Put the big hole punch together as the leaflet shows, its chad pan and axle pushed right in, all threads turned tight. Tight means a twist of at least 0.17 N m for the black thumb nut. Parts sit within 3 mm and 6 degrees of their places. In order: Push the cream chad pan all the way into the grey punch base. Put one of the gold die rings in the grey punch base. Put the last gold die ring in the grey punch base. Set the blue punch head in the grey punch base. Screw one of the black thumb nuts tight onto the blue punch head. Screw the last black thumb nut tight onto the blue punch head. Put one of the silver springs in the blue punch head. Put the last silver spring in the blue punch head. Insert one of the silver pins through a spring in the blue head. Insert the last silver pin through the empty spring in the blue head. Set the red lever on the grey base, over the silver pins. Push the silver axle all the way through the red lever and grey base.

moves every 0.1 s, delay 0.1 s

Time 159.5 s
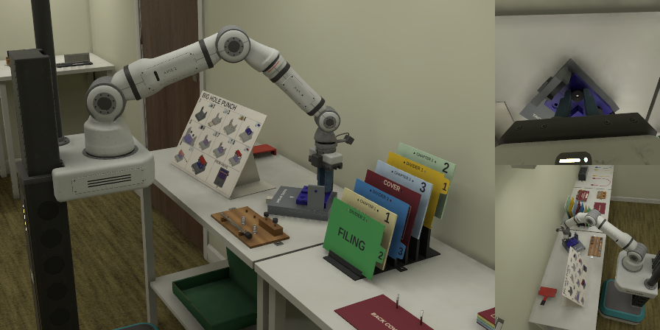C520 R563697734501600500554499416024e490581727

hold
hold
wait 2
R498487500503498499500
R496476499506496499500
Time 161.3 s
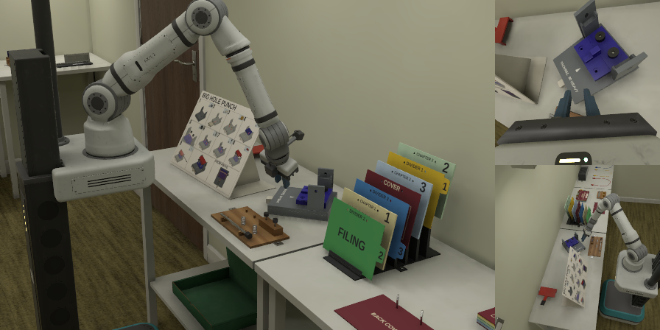C520 R526685716518582555572527436023e473557697

R459506472500507485500
R459508472496508486500
R460513472492507489500
R464517473490506491500
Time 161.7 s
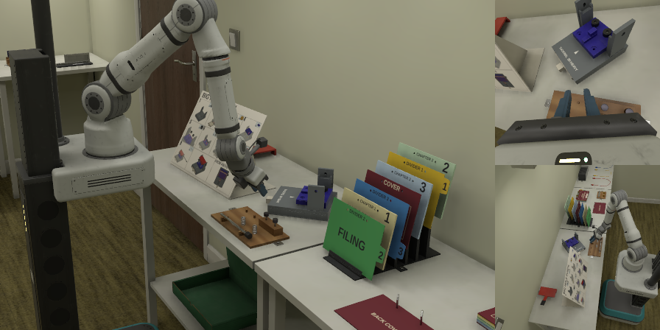C520 R510688704539576551569513429023e466554686

R475521481491503494500
R486521490493501497500
R495514497
R499506499
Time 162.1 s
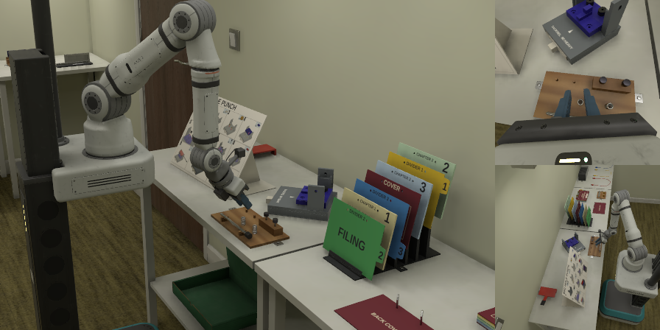C520 R500696698547578541566500425023e466557678

hold
hold
hold
hold
hold
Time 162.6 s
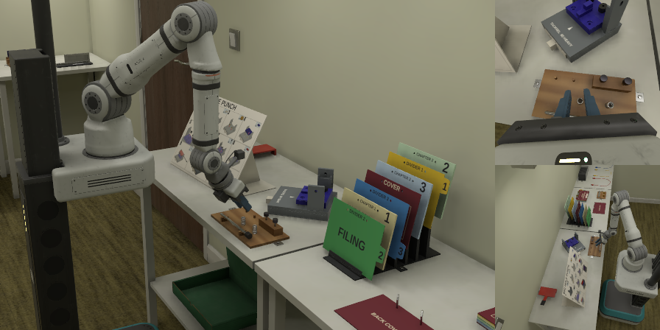C520 R500697697547578541566499425023e466558677

R500507498
R501515496
R501517496
R500513498
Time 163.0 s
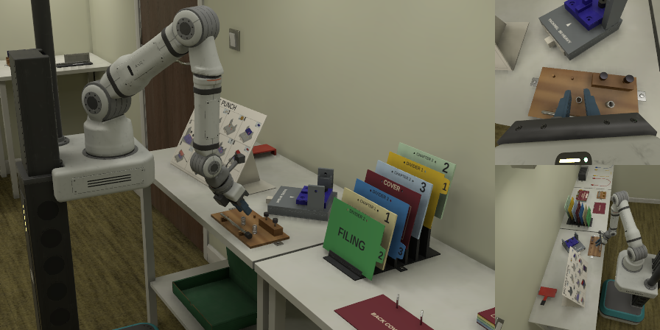C520 R501700696547578541566499425023e468561676

R499511500
R500510500
R500507500
R500502500
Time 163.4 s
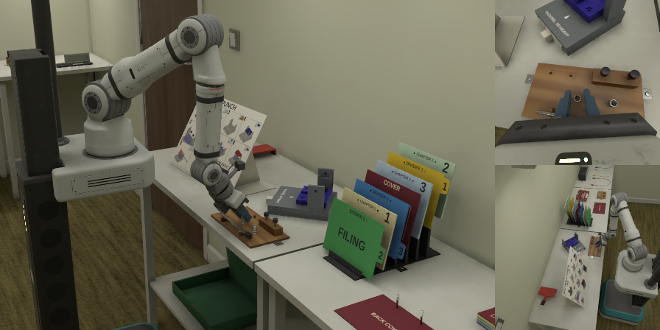C520 R501705696547578541566499425023e470566674

hold
R500499500500499500486
R500500500
hold
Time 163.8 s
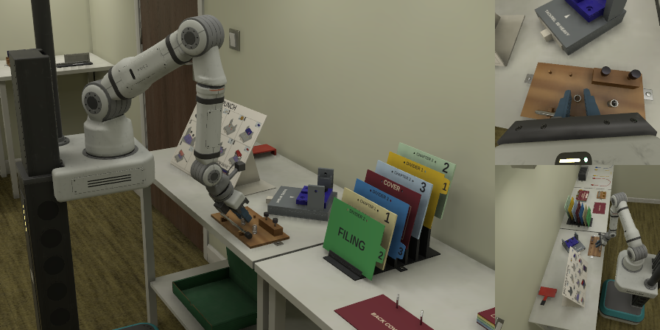C520 R501705696546578541567499426019e471567674

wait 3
R500500500500500500496
hold
hold
R500501500
hold
hold
R500490500499501500500
R503479501499503500500
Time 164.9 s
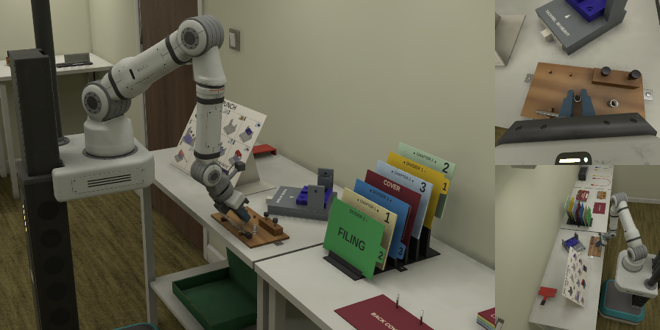C520 R500705696547578541567499426013e471567673

R512469507498504500500
R523467513497505500500
R535472520497504500500
R542480524498504499500
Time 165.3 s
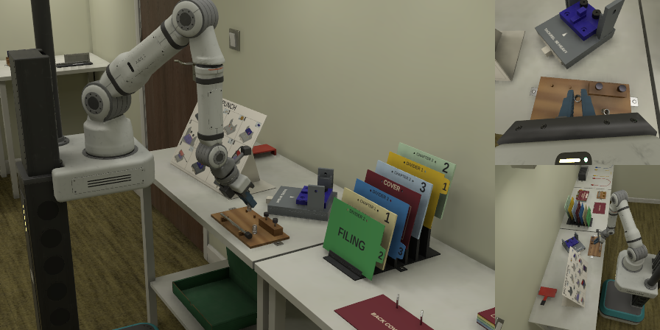C520 R507693700549580536562497422013e467556682

R545488526500505499500
R546492527500506499500
R547495527501507499500
R547496527502507499500
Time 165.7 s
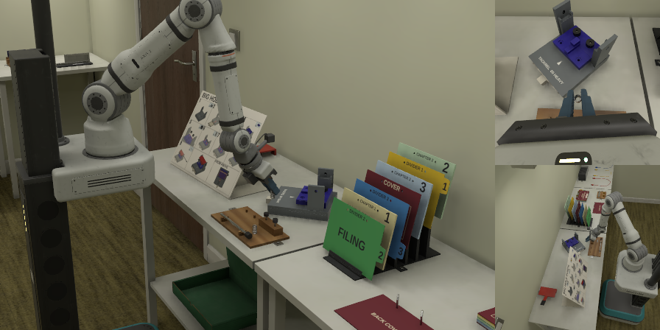C520 R525688710552580532557496418013e469553697

R546498527502508499500
R542500525502508499500
R531505519502506500500
R520509511502504500500
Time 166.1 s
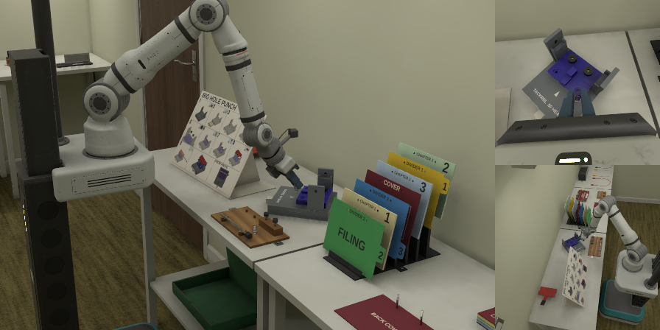C520 R544688721556578528547498412013e476557709

R509508505
hold
R499500500
hold
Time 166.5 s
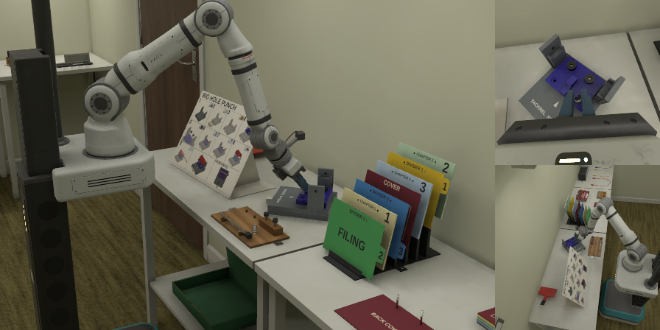C520 R547690723556578528545499411013e478559710

hold
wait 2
R500506499
R500511499
R500512500
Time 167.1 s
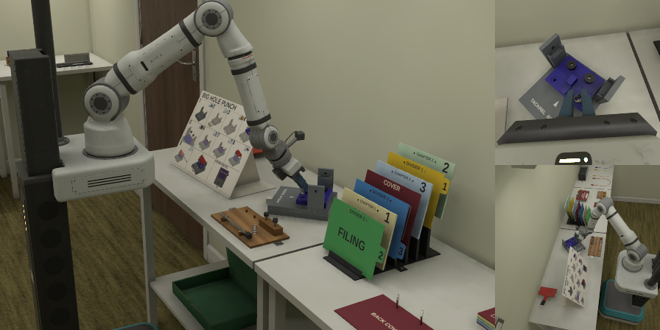C520 R547691723556578528545499411013e478560710

R500507500
R500504500
hold
hold
